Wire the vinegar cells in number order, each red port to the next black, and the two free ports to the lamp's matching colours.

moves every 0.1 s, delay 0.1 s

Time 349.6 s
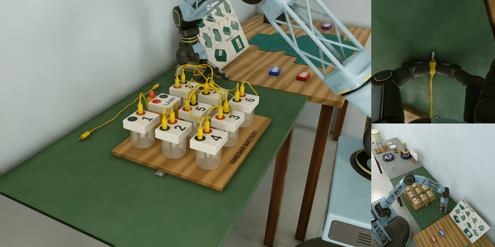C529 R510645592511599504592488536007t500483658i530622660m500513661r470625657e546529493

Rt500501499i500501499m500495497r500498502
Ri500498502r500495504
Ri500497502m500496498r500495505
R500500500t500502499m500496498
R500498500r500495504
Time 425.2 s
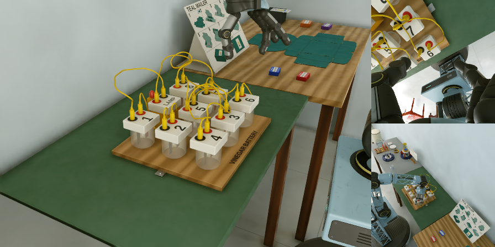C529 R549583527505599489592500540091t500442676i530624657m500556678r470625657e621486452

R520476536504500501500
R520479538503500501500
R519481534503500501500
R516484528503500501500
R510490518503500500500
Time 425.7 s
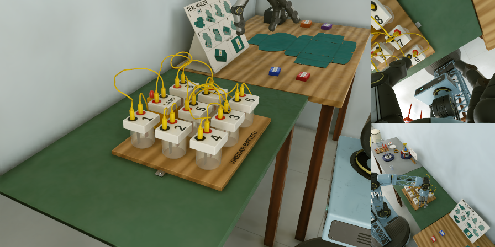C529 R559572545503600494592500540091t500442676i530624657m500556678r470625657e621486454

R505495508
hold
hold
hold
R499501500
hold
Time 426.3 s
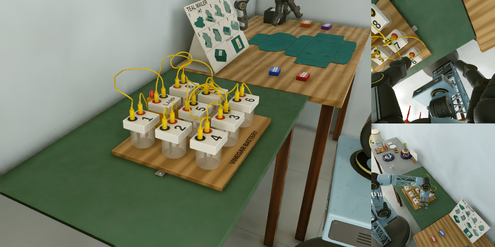C529 R560571547503600496592499540091t500442676i530624657m500556678r470625657e621486454

R499501500
R499501500
hold
hold
hold
hold
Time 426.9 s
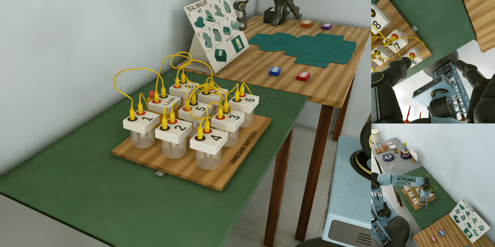C529 R560571547503600496592499540091t500442676i530624657m500556678r470625657e621486454

hold
hold
hold
hold
hold
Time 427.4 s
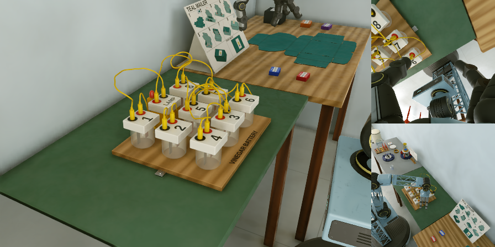C529 R560571547503600496592499540091t500442676i530624657m500556678r470625657e621486454

done
